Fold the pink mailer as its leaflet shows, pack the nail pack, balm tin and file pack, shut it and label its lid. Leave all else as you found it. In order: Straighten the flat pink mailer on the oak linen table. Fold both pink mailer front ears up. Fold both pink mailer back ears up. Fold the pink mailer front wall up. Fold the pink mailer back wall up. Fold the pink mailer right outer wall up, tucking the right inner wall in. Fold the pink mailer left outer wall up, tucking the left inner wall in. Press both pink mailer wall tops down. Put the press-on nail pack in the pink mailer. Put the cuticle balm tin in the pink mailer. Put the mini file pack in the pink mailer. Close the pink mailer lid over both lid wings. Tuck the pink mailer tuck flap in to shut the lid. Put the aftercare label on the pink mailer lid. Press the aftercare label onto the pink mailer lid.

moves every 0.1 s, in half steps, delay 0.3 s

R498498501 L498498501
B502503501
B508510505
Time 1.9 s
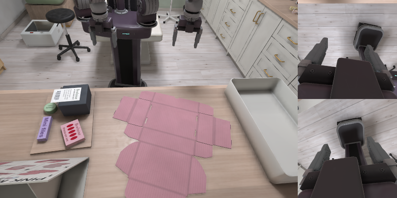C549 R450618444500600501401500512094e423520493 L548610435500600501401500511094e517519486

R502500500 B517519510
B524528515
B530535519
L505502497 B536542522
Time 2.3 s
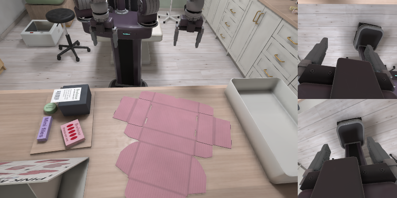C549 R452618442500600501401500511094e425520491 L550609434500600500401500510094e519519485

B539546524
B541548525
B541548525
B539547524
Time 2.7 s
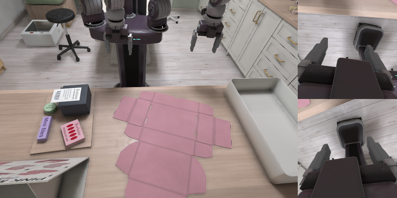C549 R473618426500600501400500505094e441520475 L571610423500600501400500504094e534519474

B536543522
B531537519
B525529515
B518520511
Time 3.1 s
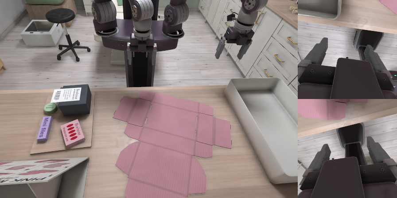C549 R500618408500600501400500498094e464520455 L598610412500600501400500497094e557519461

B510511506
hold
hold
hold
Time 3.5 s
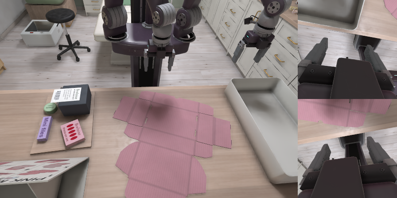C549 R515618399499600501400499493094e479520443 L613610407500600501400500493094e572518453

hold
hold
R499496502 L500494500
R497482503e500484500 L497480503e499484502
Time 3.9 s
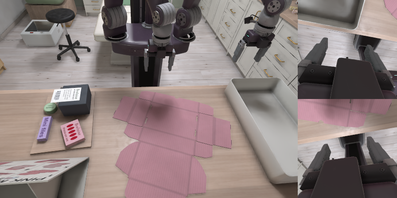C549 R515618399500600501400500493094e480520442 L613610408500600501400500493094e573518453

R497466503e500466500 L496466505e500466500
R497454501e500456500 L497454503e500456500
R497446501e497454503 L497446501e499454502
R497448501e497456503 L497446501e499454502
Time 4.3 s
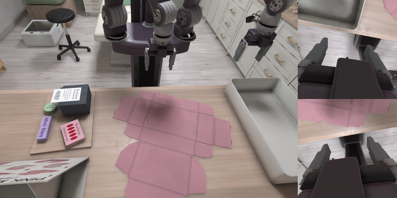C549 R515616399500600501400500493094e480519442 L613607407500600501400500492094e573517453

R497454503e500458500 L497452501e500458500
R498456504e500458500 L497456501e500458500
R499458502e501458498 L499458502e500458500
R497460501e501458498 L498460504e501460498
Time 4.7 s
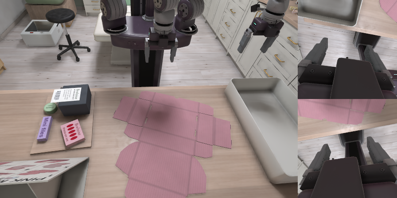C549 R515605399500600501400500493094e480509442 L613596407500600501400500492094e573507453

R497470501e504462495 L497468503e503462497
R497484501e504476495 L497482501e503476497
hold
hold
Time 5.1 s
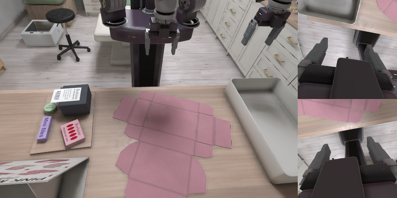C549 R515596399500600501400500493094e480499442 L613588408500600501400500492094e573498453

hold
hold
R483514494500504500460 L485516480500504500460
R469532486500508500460 L472536454500508500460
R460544477500510500460 L465552438500510500460
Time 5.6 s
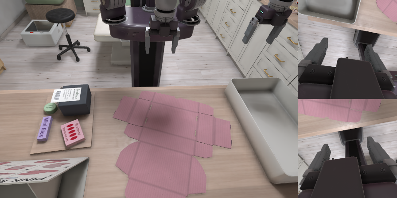C549 R515595398500600501400500493094e480497441 L613587407500600501400500492094e573495452

R454550475498510499460 L464558431498512499460
R454554477498510499460 L462560430498510499460
R457554478500510500484 L461562432498510499484
R459554479497510501500 L460564433497510501500
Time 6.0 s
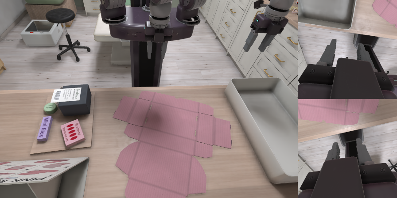C549 R510601396500600501400500498044e480498438 L609594399500600501400500497048e575498446

R459556479497510501500 L463566432497510501500
R460560482498510499500 L465568433498512499500
R463560481498510499500 L464570435498512499500
R464562482497510501500 L465572438497510501500
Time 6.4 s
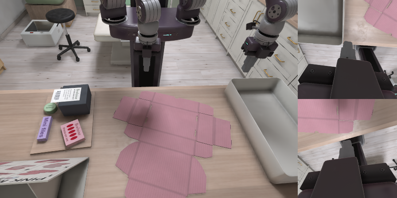C549 R501614390500600501400500506000e480503430 L601608384500600501400500505000e576507432

R468562483497510501500 L468572441497510501500
R471564487498510499500 L469576444496510500500
R473566488498510499500 L470580446496510500500
R475568488497510501500 L472582452498510499500
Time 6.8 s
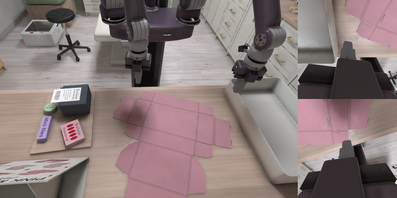C549 R493627386500600501401500514000e479511420 L593623370500600502401500513000e575519417

R480566491497510501500 L474582455498510499500
R485558493498512499500 L481576465497510501500
R489548495500510500500 L486564478496510500500
R494534499 L492542490
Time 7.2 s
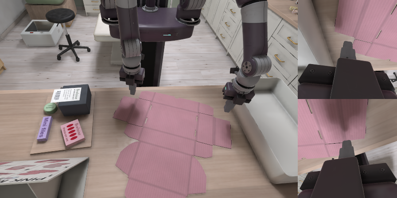C549 R487644382500600500402500522000e478524408 L586643357500600501402500522000e573540404

R497522501 L496526498498502499500
R499516502 L497516501
R499512502 L500510500
L500508500
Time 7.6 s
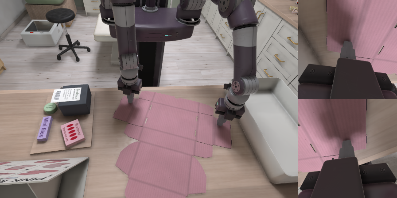C549 R485653381500600501404500527000e478530404 L584655352500600500404500527000e572548401

hold
hold
R493502497500498500500 L497506512500496500500
R485504493500492500500 L492504523500492500500
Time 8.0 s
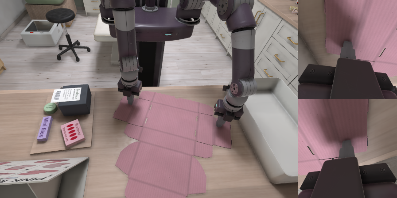C549 R485656381500600500404500527000e478533403 L584656352500600500404500527000e572550400

R477504492498488499500 L488504536500488500500
R472504489497484501500 L485504548500484500500
R469504486499482502500 L482506553502482501500
R469504486499482502500 L479506554502482501500
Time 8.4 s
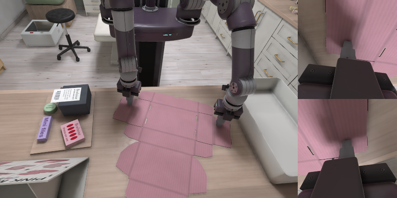C549 R484656380500600501403500525000e477533403 L584656354500600500403500525000e572548401

R472504485497482501500 L478506554502482501500
R473504483497482501500 L477506555502482501500
R473504483499482502500 L477506555502482501500
R475504487500482500500 L476506553502482501500
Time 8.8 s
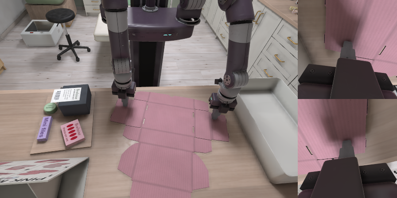C549 R478656378500600500401500513000e473533402 L580656363500600499401501512000e571542404

R480504486500484500500 L477506546502484501500
R482504487497488501500 L480506539504488502500
R488504492497494501500 L488506525
L495506511502498501500
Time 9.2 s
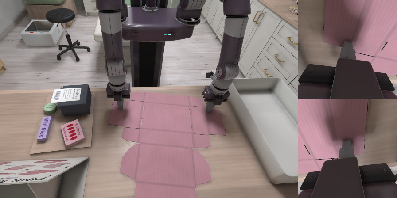C549 R473656374501600501400501499000e469534400 L576656374501600499400501499000e569537407

hold
hold
R496504498499496502500 L495506515503496499500
R495504496499494502500 L493506525503494499500
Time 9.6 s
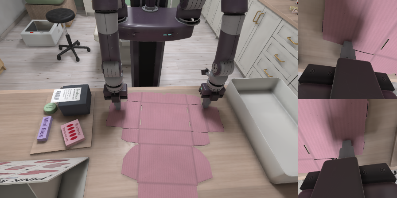C549 R471656373500600500400500494000e467534400 L574656378500600499400500493000e568536408

R494504495498492499500 L489506534502492501500
R492504494498490499500 L487506538502490501500
R492504494497490501500 L485506537502490501500
R492504494499490502500 L486506535502490501500
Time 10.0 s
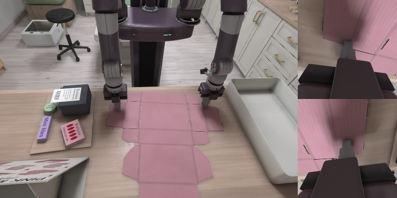C549 R471656372500600501400500491000e467535400 L573656380501600499400501491000e567535409

R494504495500490500500 L486506535504490502500
R495500498498492499500 L488504532504492500500
R498486514498500499500 L491494524504500502500
R502472534499508497500 L498482519501508503500
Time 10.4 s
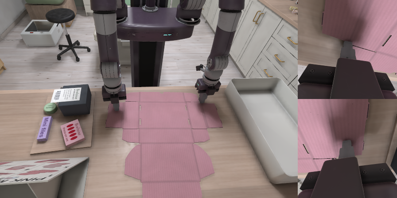C549 R469656371500600500401500484000e466535399 L571656387500600498401500483000e566533411

R506470558499512497500 L510472518498512504500
R506484573499512497500 L515478525501512503500
R507502567502510496500 L512498521501512503500
R504518548502510496500 L508516512501512503500
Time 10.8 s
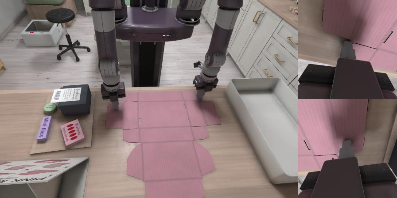C549 R469653374501600500401501483000e466531401 L570655392499600500402499483000e566530413

R502524525 L505522504
R500522509 L501520503
R498516504 L499516502
R499510502 L499512502
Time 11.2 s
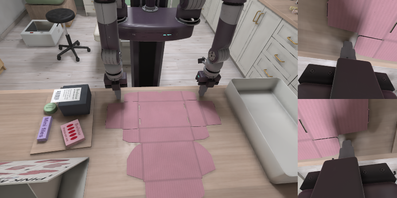C549 R470653387503600500400503492000e466528405 L572654396497600500400497492000e569529415

R499506502500502500500
hold
hold
R509504500 L488504497499502502500
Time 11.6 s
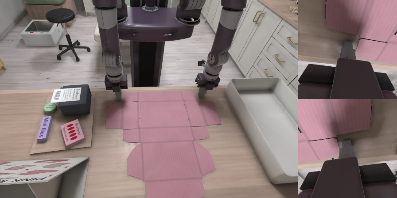C549 R471657388504600500400504492000e466531405 L572657395497600500400497492000e570532413

R516502499500502500500 L477502492
R521500498 L474502490
R520500500 L478500494
R513494500500500496500 L486494498498500504500
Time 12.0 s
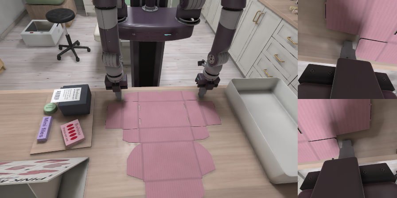C549 R471657388503600500400503493000e467531404 L572657395497600500400497493000e569532413

R507488499 L492488498
R507480499500500496500 L492480498498500504500
R508476502 L491478500
R511472501 L491474500
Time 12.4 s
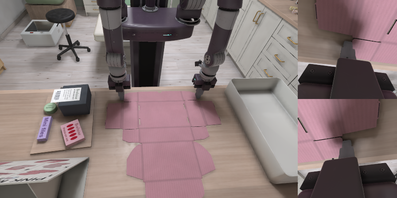C549 R474656388503600500400503494000e469531404 L568657394497600500400497493000e567532413

R513472501 L487470500
R517470501 L482468501501500503500
R517474501 L482476501
R500498500 L499500502
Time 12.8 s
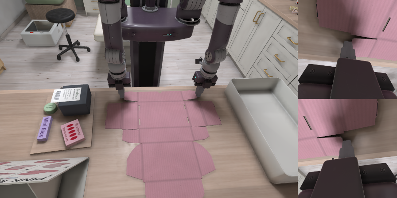C549 R475652388504600500400504494000e469527407 L568652394496600499400496494000e566528415

R481524498 L519526502
R479540497 L521542503
R487540499 L513540501
R501522503 L497522503
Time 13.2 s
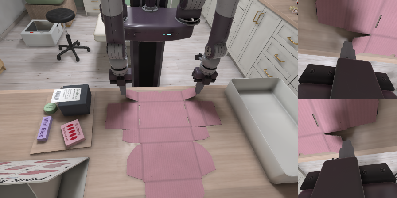C549 R476648388505600500400505494000e470524408 L566648394496600500400496494000e565525417

R514498504 L486498502
R518474504 L482472501
R523458504 L478458501
R533452504 L467454500
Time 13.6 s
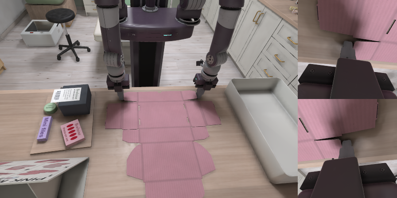C549 R474656387505600501400505494000e468531406 L568656394495600500400495494000e567532414

R544454505 L456456500
R557462506 L442462498
R566472506 L434470496
R566486504 L434486496
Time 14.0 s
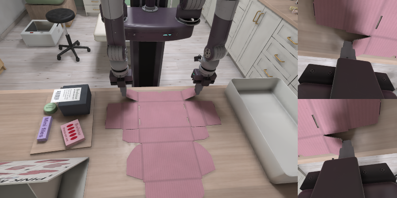C549 R478648388505600500400505494000e471524409 L564648394496600500400496494000e563525416

R564502505 L437502498
R553516504 L446516497
R542526504 L455526497
R531534503 L466534498
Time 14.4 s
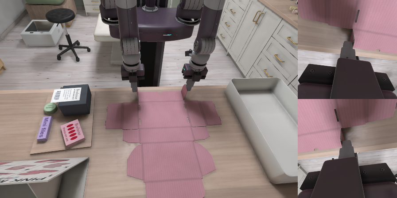C549 R491642389504600500400504494000e480520412 L551642393496600500400496494000e554520419

R523538504 L477538498
R516536503 L484536501
R510530502 L488530501
R504518502 L495518502
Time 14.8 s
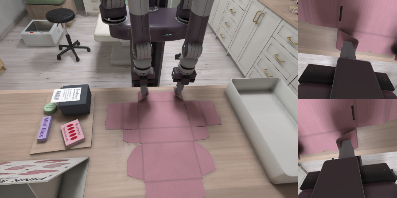C549 R501648389504600500400504494000e487525411 L541648392496600500400496494000e547525415

R499504502 L499504502
R495482502 L505484502
R488466501 L512466503
R474458499 L525456503
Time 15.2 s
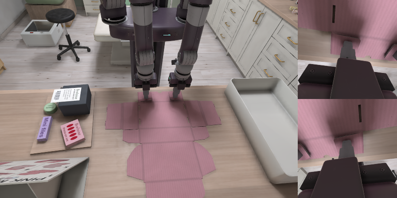C549 R503654389505600500400505494000e490531409 L539655392495600500400495494000e545530413

R461456500 L538456504
R451464497 L548464505
R444476497 L555476505
R445490499 L555490505
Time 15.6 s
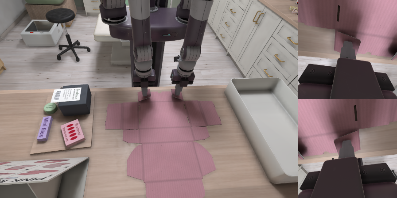C549 R500648389505600500400505494000e487525411 L542649392495600500400495494000e548525415

R450500495 L550498501
R458502472 L547500480
R465498447 L543498454
R468498426 L542498433
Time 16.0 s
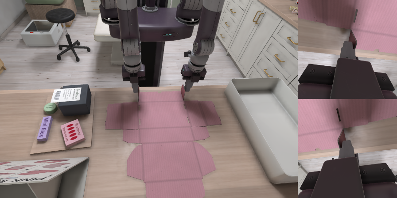C549 R489643388506600500400506494000e478520412 L553643393495600500400495494000e556521418

R468500415499500502500 L541500420
R473502411 L537500414499500497500
R478502409 L536502413
R483506407498500504500 L531506413
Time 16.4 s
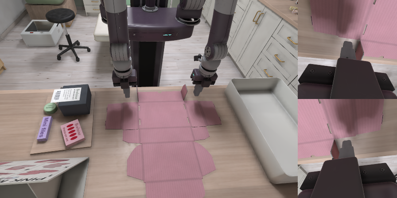C549 R480643375506600501400506494000e470524405 L564643381495600500400495494000e563525413

R485510407 L527510411
R489518409 L526518411
R492526413 L520526417
R495536434 L513536438
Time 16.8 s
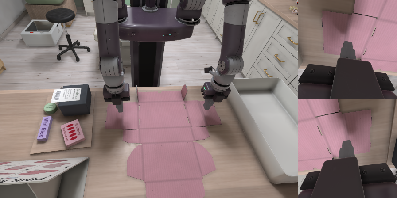C549 R476644358504600501400505494000e468531399 L570644364495600500400496494000e566533407

R499542458 L506542459496500498500
R500536480 L502534481
R502526496 L498524495
R501516503 L497516501498500499500
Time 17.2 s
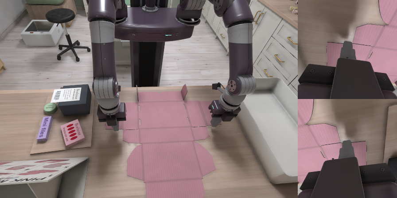C549 R474650340504600501400504494000e466546391 L575650347496600501400496494000e568548399

R501510503 L498512504
L499506502
hold
hold
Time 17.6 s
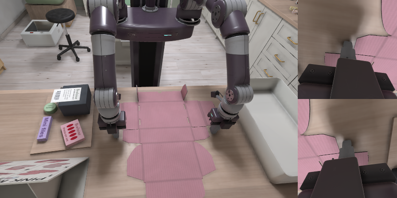C549 R474656337504600501400504494000e466553390 L575657344496600500400496494000e568555397

R512502499 L492502498
R521500497 L486500496
R522500499 L482500496
R517498501 L483498499
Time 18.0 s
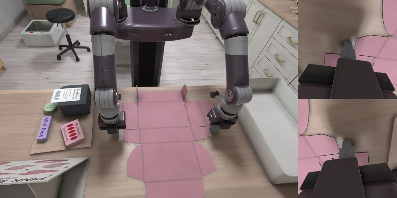C549 R474657337504600500400504494000e467554389 L575657344497600500400497494000e568556397

R512492503499500497500 L488494501499500502500
R505486502 L493488501498500504500
R507480503500500496500 L492480503
R507478503 L492476503
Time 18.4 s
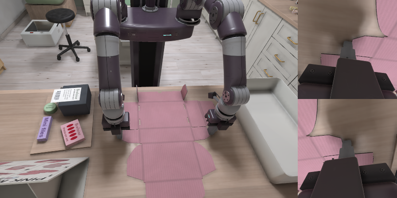C549 R477657336503600500400503494000e469554390 L572657343497600500400497494000e566556397

R510474502 L488474501501500503500
R514470504 L484470501
R518470504 L480468500
R518474504 L481474502
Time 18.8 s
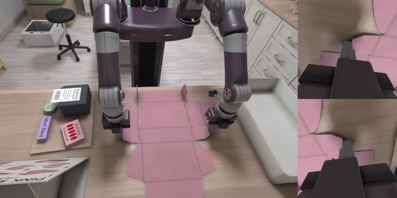C549 R478653336505600500400505494000e469552390 L572654343496600499400496494000e566553398

R499498502 L499500502
R480526500 L518528504
R478542499 L521542503
R488542501 L512540503
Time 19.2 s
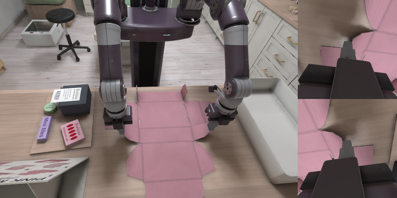C549 R480647337505600500400505494000e470547391 L569647343496600500400496494000e564549398

R501522503 L497522503
R512496503 L486496502
R517472506 L481472502
R523458506 L477458503
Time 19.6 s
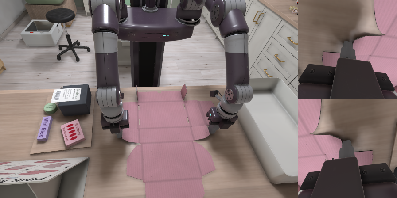C549 R477655336506600501400506494000e468553390 L572655343495600500400495494000e567555397

R533452504 L467452500
R543454507 L456454500
R557460506 L442462498
R567470507 L433470498
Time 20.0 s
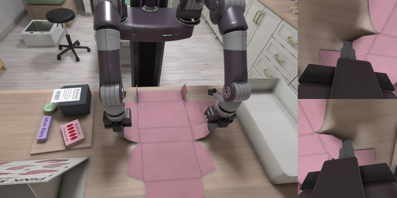C549 R480651336505600500400505494000e470549391 L569651343495600500400495493000e565551398

R567486507 L432486495
R561502506 L437502498
R552516506 L447516500
R543528507 L456526500
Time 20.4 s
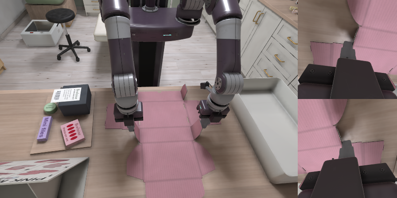C549 R491642337505600500400505494000e476545393 L558643342495600500400495493000e558545399

R531536505 L468534498
R523538504 L476538500
R516536503 L484538501
R509530504 L491532500
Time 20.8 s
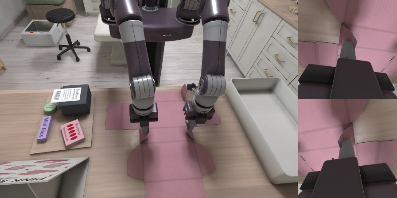C549 R503645338505600500400505494000e483549393 L547646341495600500400495493000e552548398

R503518503 L495518502
R499504502 L498502504
R495484502 L505482504
R487466500 L512466503
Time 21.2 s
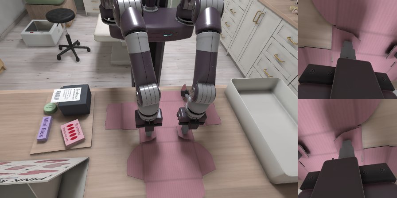C549 R507653338505600501400505494000e485556392 L543654341495600500400495494000e549555397

R474456499 L525456503
R461454500 L537454506
R450462499 L548462506
R444474498 L555474505
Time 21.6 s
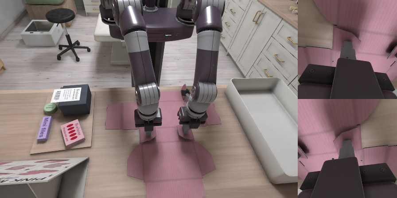C549 R506651338506600500400506494000e484554393 L544651341495600500400495494000e550552397

R445488499 L555488505
R454500499 L548498506
R471502500 L528502506
hold
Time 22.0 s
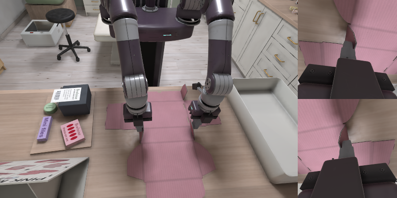C549 R494643337506600500400506494000e476545393 L555643342495600500400495494000e558545399

hold
L499498502
hold
hold
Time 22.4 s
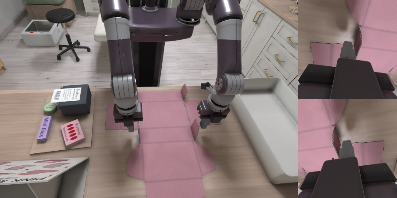C549 R489643337506600500400506494000e474545393 L560644342495600500400495494000e560545399

R501496503
L498496504
hold
hold
hold
